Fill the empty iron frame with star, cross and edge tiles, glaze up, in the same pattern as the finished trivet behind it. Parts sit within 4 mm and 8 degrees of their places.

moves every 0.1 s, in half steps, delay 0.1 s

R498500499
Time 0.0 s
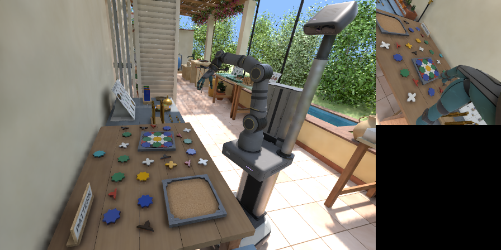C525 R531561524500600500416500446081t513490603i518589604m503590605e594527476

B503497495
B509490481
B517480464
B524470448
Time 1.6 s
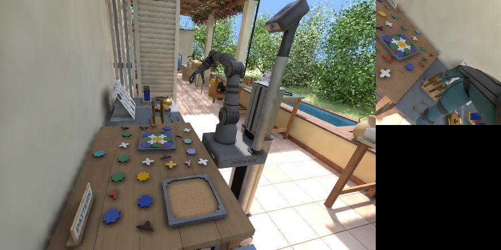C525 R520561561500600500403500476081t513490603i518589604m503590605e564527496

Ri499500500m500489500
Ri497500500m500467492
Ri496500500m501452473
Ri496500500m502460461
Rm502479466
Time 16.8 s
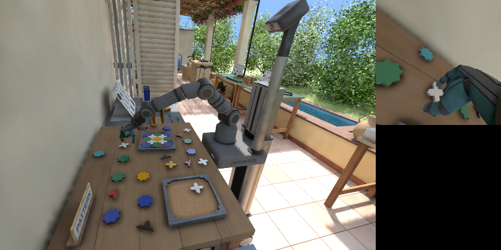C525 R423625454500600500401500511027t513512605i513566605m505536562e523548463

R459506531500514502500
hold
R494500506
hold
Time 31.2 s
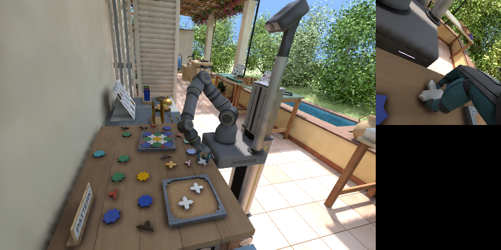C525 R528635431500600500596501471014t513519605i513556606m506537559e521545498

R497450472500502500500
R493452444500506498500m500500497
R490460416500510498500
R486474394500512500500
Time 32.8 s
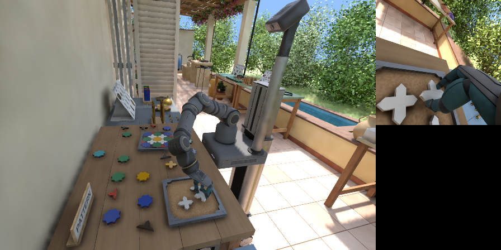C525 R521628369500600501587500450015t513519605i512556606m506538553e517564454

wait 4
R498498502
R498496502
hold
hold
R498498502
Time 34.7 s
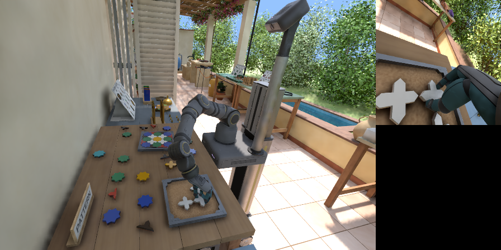C525 R521632368499600500586501449015t513519605i512556606m506538553e517566452

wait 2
Rt501505499i501495499
Rt499500500i500499500
Rt500499500i500501500
Rt500499500i500502500
Rt500498500i500502500
Rt500497500i500503500
Rt500492499i500509499m500499503
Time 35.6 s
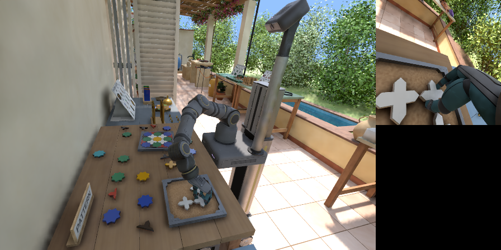C525 R521633368499600500586501449019t512517605i512558606m506538553e517567452

Rt500495499i500507499m500499506
Rt500499500m500498506
Ri500501500m500500505
R500492502i500499500m500500504
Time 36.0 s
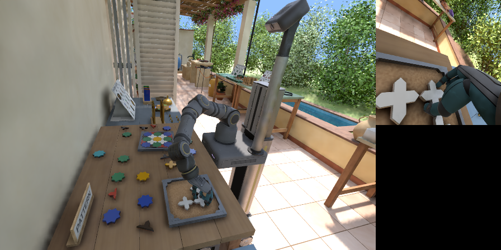C525 R521633368499600500586501449026t512512604i512566605m506536559e517567452

R500478502
R498466510500504500500
R496460520500510500500
R491464538498520498500
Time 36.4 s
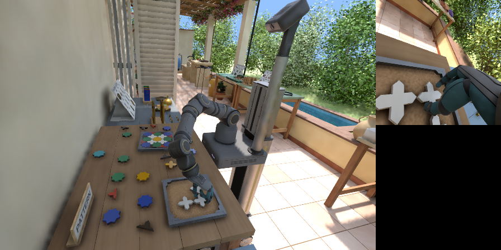C525 R521629368499600500585501448024t512513605i512565605m506536562e517565453

R487472554498528498500
R483482568500536500500
R480490576500540500500
R480494582500544500500
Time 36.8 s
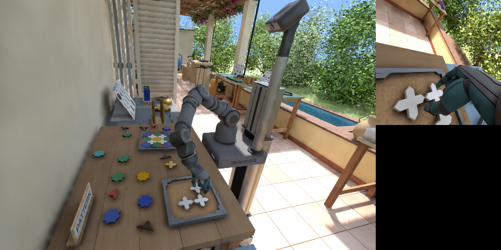C525 R519625377499600500576500435024t512513605i512565605m506536562e516557463

R480498586500544498500
R480498586502546498500
R480500586502546498500
R480500584502546500500
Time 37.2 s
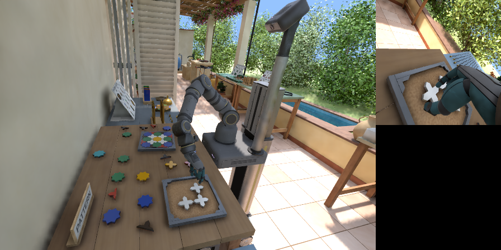C525 R515625390500600500556500417024t512513605i512565605m506536562e519547477

R480500584500546500500
R480500584500546500500
R480500584500544500500
R480500586500544500500
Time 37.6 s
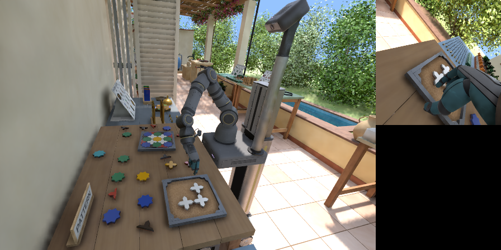C525 R512625404500600500532500405024t512513605i512565605m506536562e527539488

R480502584500544500500
R480504582500544498500
R480506578502542498500
R483508570502538498500
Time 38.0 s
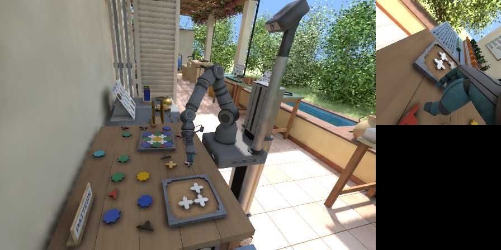C525 R509625418500600499508499400024t512513605i512565605m506536562e537534497

R487506558502532500500
R491504540500522500500
R494502522
R496502510500504500500
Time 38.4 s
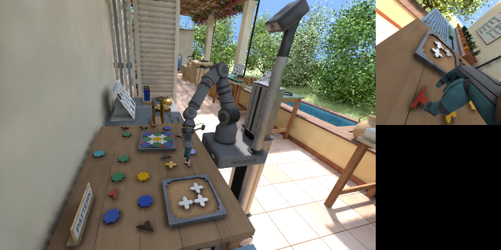C525 R507626427500600500490500400024t512513605i512565605m506536562e545531501

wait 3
R500498500
hold
R500506500
R500520500
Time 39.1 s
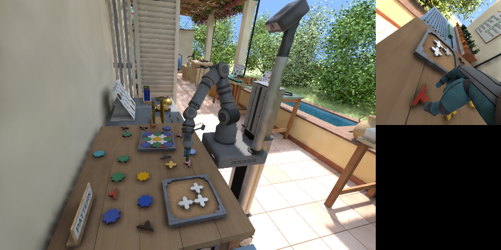C525 R507626427500600500489500401024t512513605i512565605m506536562e545531502

R500534500
R500542500
R500540500
R498532500
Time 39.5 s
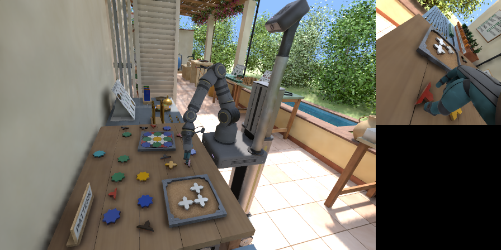C525 R507632427500600500490500401024t512513605i512565605m506536562e541533502

R498522502
hold
hold
hold
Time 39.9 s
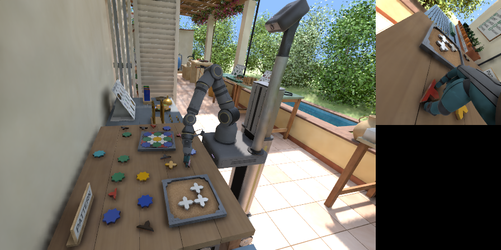C525 R507635427500600500489500401024t512513605i512565605m506536562e537535502

hold
Rt500505500i500495500
hold
Rt500505500i500495500
Rt500505500i500495500
Rt500505500i500495500
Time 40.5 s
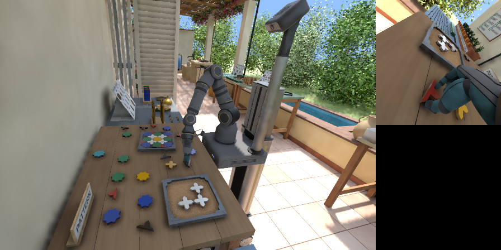C525 R507635427500600500489500401018t513518605i512560605m506536562e537535502

Rt500505500i500495500
Rt500505500i500495500
Rt500505500i501495500
Rt500505500i501495500
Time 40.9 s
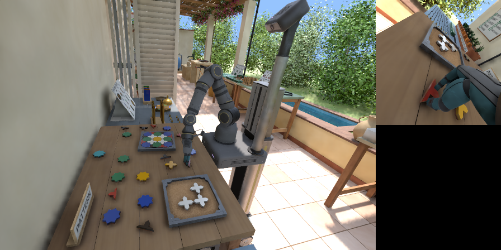C525 R507635427500600500489500401010t513523605i513555605m506536562e537535502

Rt500506500i501494500
Rt500504499i500496499
Rt501506498i501494498m500500498
R500492500m500500497
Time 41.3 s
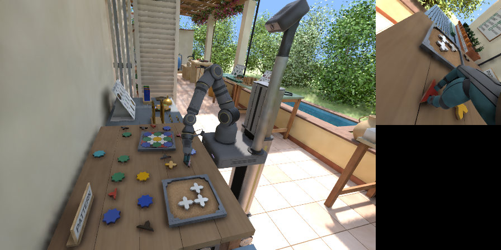C525 R507635427500600500489500401006t513526605i513552606m506536562e537535502

R500478500i501495498
R502462492500498500500m500500497
R510450478500494500500
R521452454500488500500
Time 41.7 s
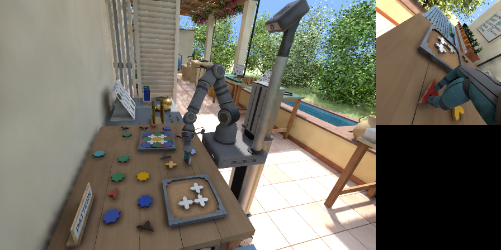C525 R507631427500600500490500400005t513526605i513552605m506537558e539534502

R533462433500482500500m500500498
R544474415500478500500
R550484403500476500500
R554492395500474500500
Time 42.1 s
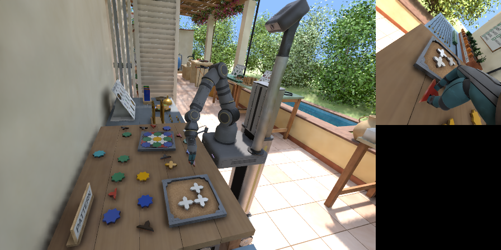C525 R513625416499600500500500400005t513526605i513552605m506537556e542531496

R554496393498474498500
R552502395498474498500
R550510401498474500500
R546516413500478500500
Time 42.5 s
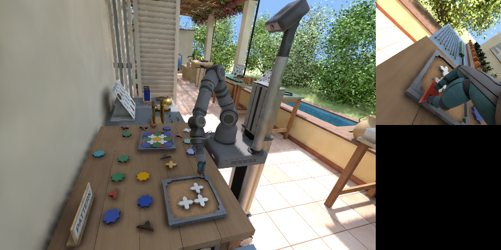C525 R522625398500600500515500401005t513526605i513552605m506537556e537533486

R537518431500482500500
R527514453500488500500
R515508474
hold
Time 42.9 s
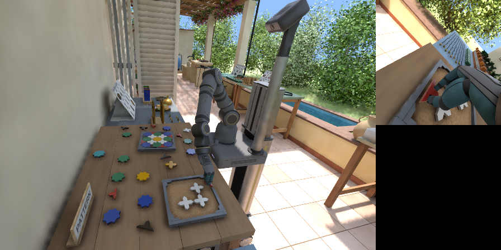C525 R528628387500600501525501403005t513526605i513552605m506537556e532537475

hold
hold
R498502502498504500500
R496508502498506500500
R496516500
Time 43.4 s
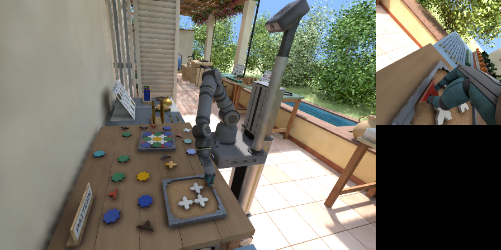C525 R528628386500600500524500403005t513526605i513552605m506537556e532537474

R498522500500504500500
R500522502
R500518502
R500510502
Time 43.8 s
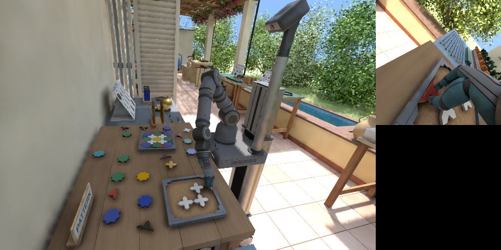C525 R528632386500600500522500402005t513526605i513552605m506537556e531538473

R500504502
hold
R500500502
hold
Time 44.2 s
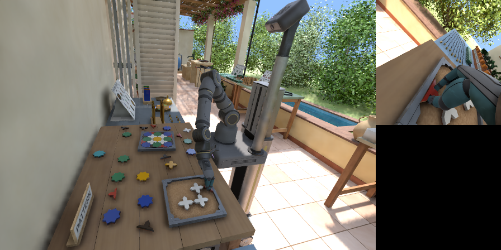C525 R528633386500600500522500402005t513526605i513552605m506537556e530539473

hold
Rt500503499i500497499
Rt500501500i500501500
Rt500499500
Rt500498500i500502500
Rt500497500i500502500
Rt500497500i500503500
Rt500492500i500507500m500500502
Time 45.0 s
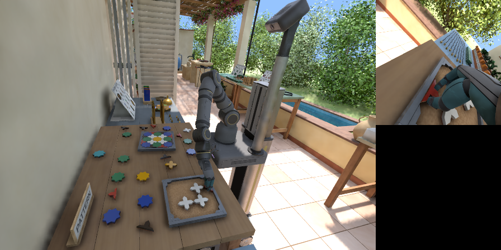C525 R528633386500600500522500402009t513524605i513554605m506537556e530539473

Rt500494500m500500504
Rm499500505
hold
Rm500500503
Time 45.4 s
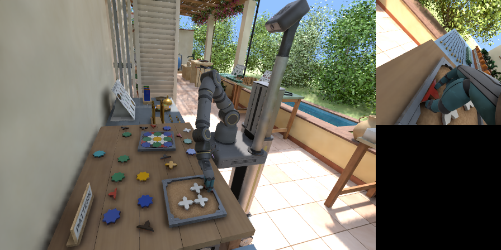C525 R528633386500600500522500402018t513518605i513561605m505536560e530539473

hold
R500490502m500500501
R500478502
R492464510500504500500
R479460526500510500500
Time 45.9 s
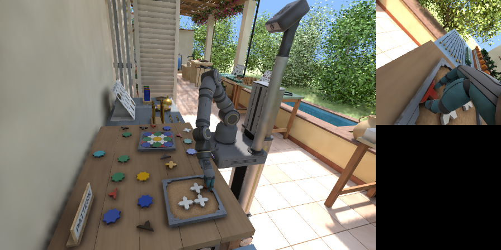C525 R528631386500600500522500402019t513517605i513561605m505536562e531538473

R461464551500520500500
R444474575500530500500
R430484595500538500500
R420492606500542500500
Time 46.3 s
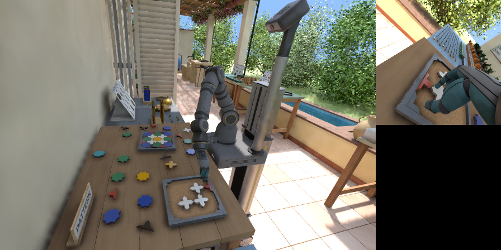C525 R522625394500600500510500400019t513517605i513561605m505536562e536534480

R416496612500546500500
R414498616500548500500
R411498618502548500500e547486541
R411500618502548500500e541490533
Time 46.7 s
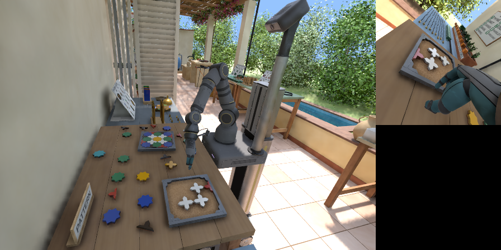C525 R508625412500600499484499401019t513517605i513561605m505536562e542531490

R411500618502548498500e535492527
R411500618500548500500e528494523
R411500618500548500500e522496518
R412500616500548500500e514498514
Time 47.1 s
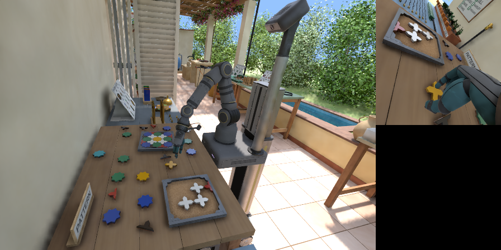C525 R493625432500600500458500409019t513517605i513561605m505536562e548529496

R412500616502548500500e508500512
R412498616502548500500
R414498616502548500500
R412498616500548500500
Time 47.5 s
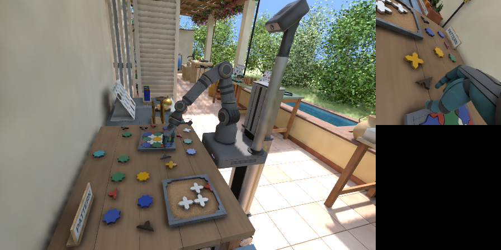C525 R479625451500600500435500424019t513517605i513561605m505536562e549529499

R412500616500548500500
R412500616502548502500
R414500616502550502500
R414500616502548502500
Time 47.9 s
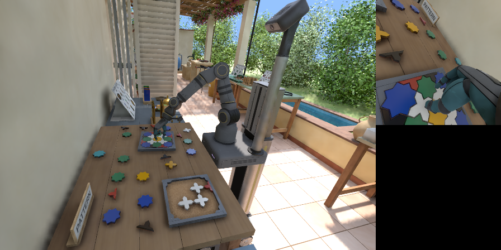C525 R464625470500600500417500445019t513517605i513561605m505536562e546531501

R414500616500548500500
R412500616500548500500
R412500616502548500500
R412500614502548500500
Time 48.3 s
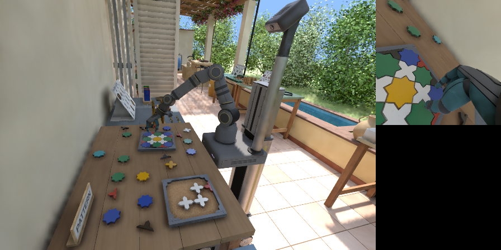C525 R450625489500600499405500470019t513517605i513561605m505536562e540534502

R414502612502548500500
R418504608502546502500
R428508594502540502500
R440508577502532502500
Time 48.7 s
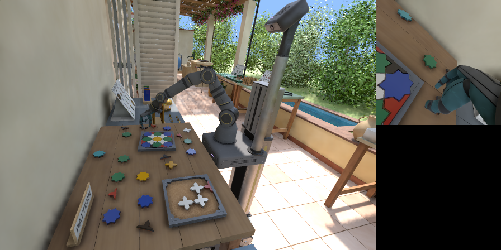C525 R436625507500600499400500496019t513517605i513561605m505536562e531539502

R459506551502522500500
R477504528500514500500
hold
R498500502500502502500
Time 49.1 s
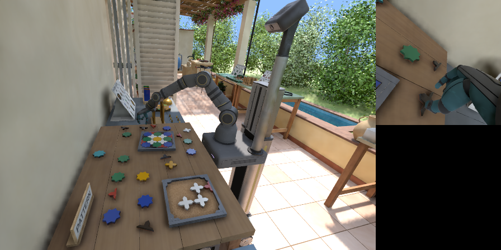C525 R429626516500600500400500509019t513517605i513561605m505536562e524543502

hold
hold
R500514500
R500528500500498500500
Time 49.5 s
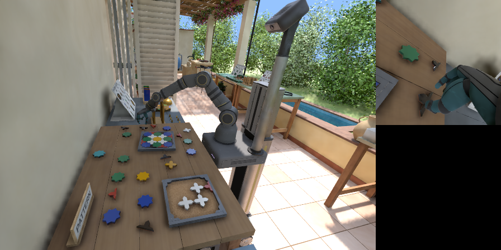C525 R429626516500600500400500509019t513517605i513561605m505536562e524544502

R500542500
R498544500
R498536500
R500528500
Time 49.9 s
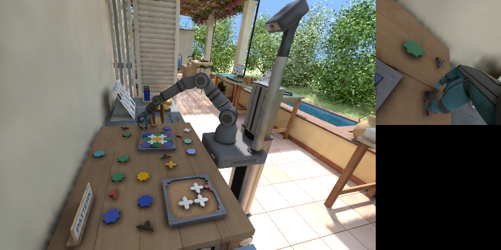C525 R429633516500600500400500508019t513517605i513561605m505536562e522546503

hold
hold
hold
hold
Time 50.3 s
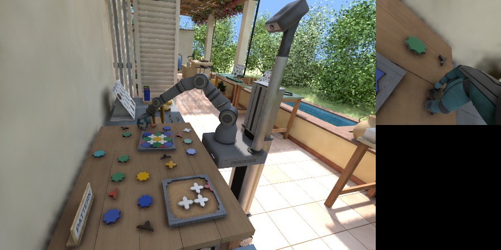C525 R429635516500600500400500508019t513517605i513561605m505536562e521547504

hold
hold
R500500500
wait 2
Rt500506500i499495500
hold
R500500500t500506500i500495500
Rt500505500i500494500
Rt500505500i500494500
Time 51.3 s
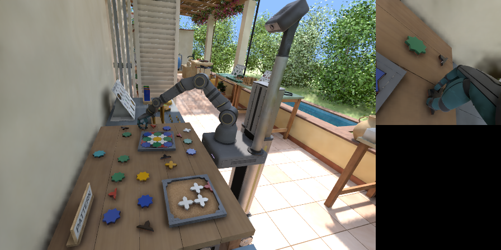C525 R429635516500600500400500508011t513523605i513556605m505536562e521547504

Rt500505500i500494500
Rt500505500i501494500
Rt500504499i501496499
Rt500506498i501494498m500500498
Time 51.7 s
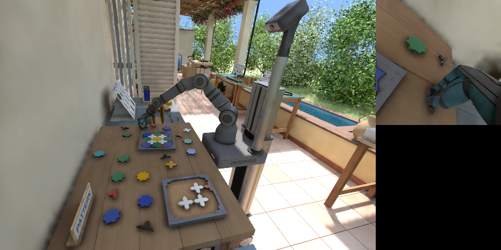C525 R429635516500600500400500508006t513526605i513552606m505536562e521547504

Rm500500497
R500492500t501509498i501491498
R500478500m500500497
R506462490
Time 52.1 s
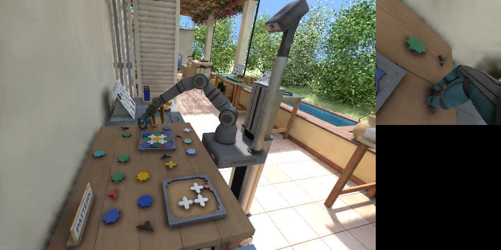C525 R429635516500600500400500508005t513526605i513552606m505536560e521547504

R517452474500498500500
R533452451500496500500m500500498
R550462427500494498500
R564474405500492498500
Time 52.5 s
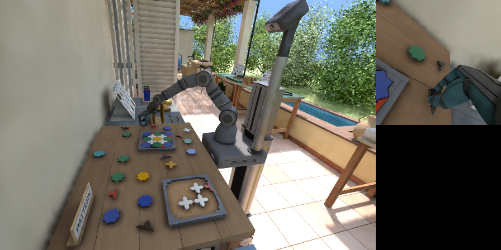C525 R433628511499600500400499507005t513526605i513551606m505537557e525543501

R574484394500492498500
R578492388500490500500
R580496384500490500500
R580498384500490500500
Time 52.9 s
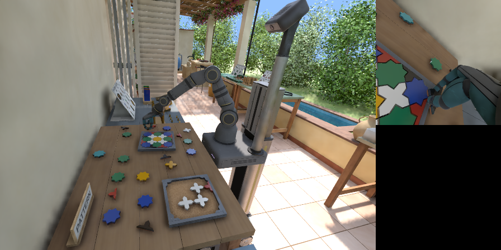C525 R445625494499600500400499502005t513526605i513551606m505537557e534535493

R581500382498490498500
R580500384498492498500
R580500384500492498500
R580498384500490498500
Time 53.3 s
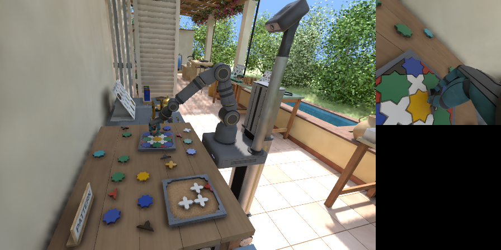C525 R458625475499600500400499497005t513526605i513551606m505537557e545530484

R581498382500490498500
R581500382498490500500
R581500380500490500500
R581500380500490500500
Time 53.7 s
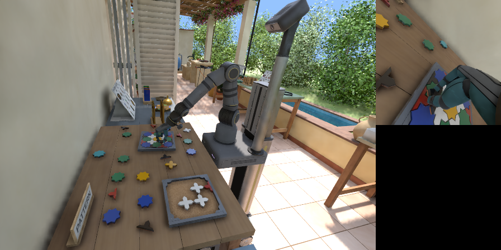C525 R471625456500600500400500491005t513526605i513551606m505537557e554528480

R581500382500492500500
R580500384498492500500
R580500384498492500500
R580500384498490500500
